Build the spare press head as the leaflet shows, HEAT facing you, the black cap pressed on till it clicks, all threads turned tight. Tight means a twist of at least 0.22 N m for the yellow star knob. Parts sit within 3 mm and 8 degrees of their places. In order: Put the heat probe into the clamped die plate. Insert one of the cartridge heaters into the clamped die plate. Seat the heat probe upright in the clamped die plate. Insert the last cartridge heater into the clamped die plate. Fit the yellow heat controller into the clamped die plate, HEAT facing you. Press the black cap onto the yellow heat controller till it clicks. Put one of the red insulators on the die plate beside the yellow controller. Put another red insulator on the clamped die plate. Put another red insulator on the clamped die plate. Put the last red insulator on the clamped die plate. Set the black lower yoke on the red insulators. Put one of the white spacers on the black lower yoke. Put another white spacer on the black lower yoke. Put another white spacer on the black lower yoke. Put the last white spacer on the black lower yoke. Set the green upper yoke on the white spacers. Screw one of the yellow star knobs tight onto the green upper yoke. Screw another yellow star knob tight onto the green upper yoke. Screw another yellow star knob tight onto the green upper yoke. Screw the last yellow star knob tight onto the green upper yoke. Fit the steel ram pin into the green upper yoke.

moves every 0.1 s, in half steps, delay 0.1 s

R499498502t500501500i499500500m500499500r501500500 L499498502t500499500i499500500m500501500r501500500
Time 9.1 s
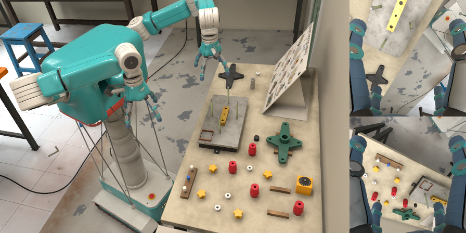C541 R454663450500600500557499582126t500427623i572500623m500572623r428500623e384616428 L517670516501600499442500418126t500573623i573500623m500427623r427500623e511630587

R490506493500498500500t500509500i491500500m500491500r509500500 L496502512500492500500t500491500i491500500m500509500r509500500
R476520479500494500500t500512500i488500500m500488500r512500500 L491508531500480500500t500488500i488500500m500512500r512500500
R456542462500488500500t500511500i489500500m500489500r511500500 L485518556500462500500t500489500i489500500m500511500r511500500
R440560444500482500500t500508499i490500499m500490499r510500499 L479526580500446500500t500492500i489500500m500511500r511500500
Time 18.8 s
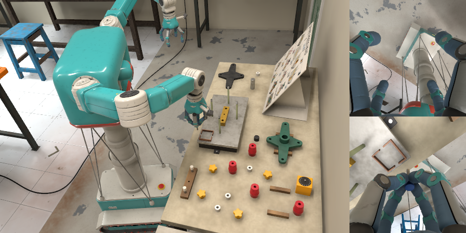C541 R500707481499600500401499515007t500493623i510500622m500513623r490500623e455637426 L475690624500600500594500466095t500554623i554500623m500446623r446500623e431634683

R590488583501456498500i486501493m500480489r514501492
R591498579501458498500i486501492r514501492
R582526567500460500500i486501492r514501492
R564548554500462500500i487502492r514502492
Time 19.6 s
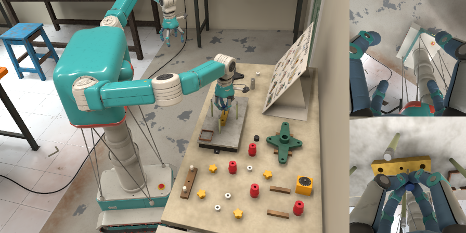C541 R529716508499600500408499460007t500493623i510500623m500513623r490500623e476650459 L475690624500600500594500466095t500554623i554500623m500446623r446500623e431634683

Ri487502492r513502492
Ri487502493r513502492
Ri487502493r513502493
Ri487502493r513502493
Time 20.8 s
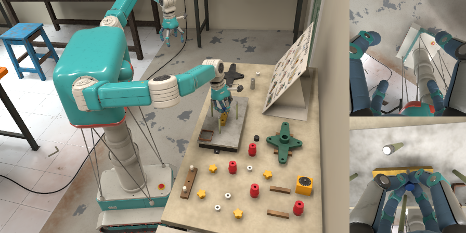C541 R529717507522597498411520460007t500493623i510500623m500513623r490500623e474646453 L475690624500600500594500466095t500554623i554500623m500446623r446500623e431634683

Ri488503493r513503493
Ri488503493r513503493
Ri488503494r513503493
Ri488503494r513503493
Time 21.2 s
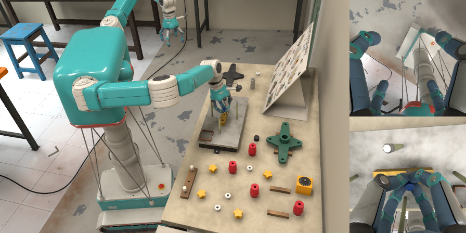C541 R529717507525597497411521460007t500493623i510500623m500513623r490500623e473646452 L475690624500600500594500466095t500554623i554500623m500446623r446500623e431634683

R499498502i488503494r512503493
R499500504i488503493r512503493
R499500504498498499500i488503493r512503493
R499500502i488503494r512503494
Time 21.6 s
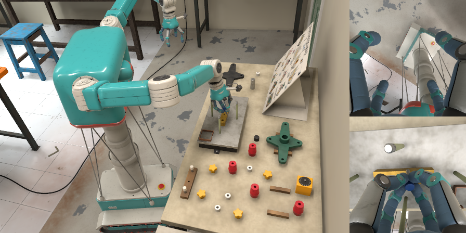C541 R529717508524597497411521460007t500493623i510500623m500513623r490500623e474646453 L475690624500600500594500466095t500554623i554500623m500446623r446500623e431634683

R498502499i488503494r512503494
R498506499i488503494r512503494
R499508502i488503494r512503494
R499506502i488503493r512503493
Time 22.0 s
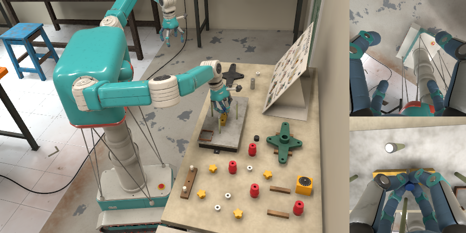C541 R529718508525597497411521459007t500493623i510500623m500513623r490500623e474647453 L475690624500600500594500466095t500554623i554500623m500446623r446500623e431634683

R498502499i488503493m500478486r512503493
Ri489503493r512503493
Ri489503494r512503494
R497498500i489504494r512504493
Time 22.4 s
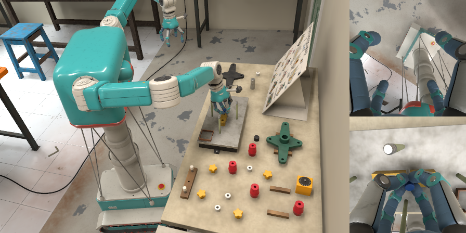C541 R529719508525597497411521459007t500493623i510500623m500513623r490500623e474647453 L475690624500600500594500466095t500554623i554500623m500446623r446500623e431634683

Ri489503494r512504493
Ri489503494r512504493
R496498499i489503494r512504493
Ri489503494r512504493
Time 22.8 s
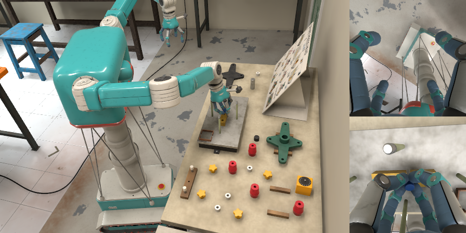C541 R529720508525597497411522459007t500493623i510500623m500513623r490500623e474647453 L475690624500600500594500466095t500554623i554500623m500446623r446500623e431634683

Ri489503494r512504493
Rt500514491i489503494r512504493
Ri489503494r512504493
R497500500i489503494r512504493
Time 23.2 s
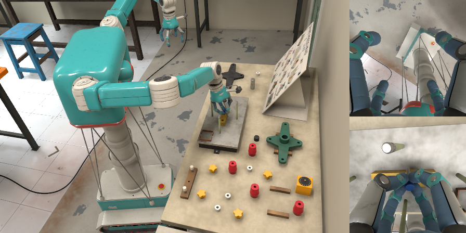C541 R529720508525597497412522459007t500493623i510500623m500513623r490500623e474647453 L475690624500600500594500466095t500554623i554500623m500446623r446500623e431634683

R497508500i489503494r512504493
R497516500i489503494r512504493
R497518500i489503494r512504493
R496514502i489503494r512504493
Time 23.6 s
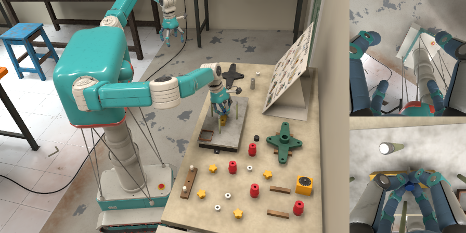C541 R529721508525597497412522459007t500493623i510500623m500513623r490500623e474648453 L475690624500600500594500466095t500554623i554500623m500446623r446500623e431634683

Ri489503494r512504493
Ri489503494r512504493
Ri489503494r512504493
Ri489503494r512504493
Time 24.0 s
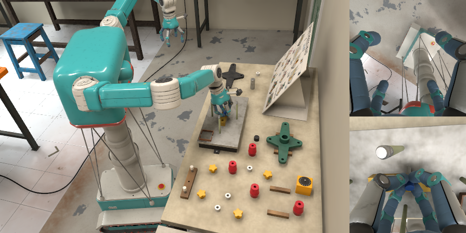C541 R530723508526597497412522459007t500493623i510500622m500513623r490500623e474649454 L475690624500600500594500466095t500554623i554500623m500446623r446500623e431634683

Rt500511494i491502496m500483490r509503495
Rt500504498i497501499m500494497r503501499
R492500501t500499500i501500500m500501500r499500500
Rt500498500i502500500m500502500r498500500
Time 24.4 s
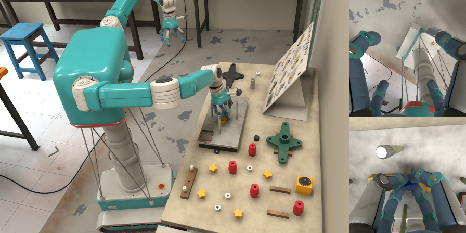C541 R530723508526597497412522459008t500492623i511500622m500514623r489500623e474649454 L475690624500600500594500466095t500554623i554500623m500446623r446500623e431634683

R497496500t500497500i503500500m500502500r497500500
R498492499t500496499i504500499m500503499r496500499
R498486499t500486500i512500500m500510499r489500500
R498464499500502500500t500488500i510500500m500508499r491500500
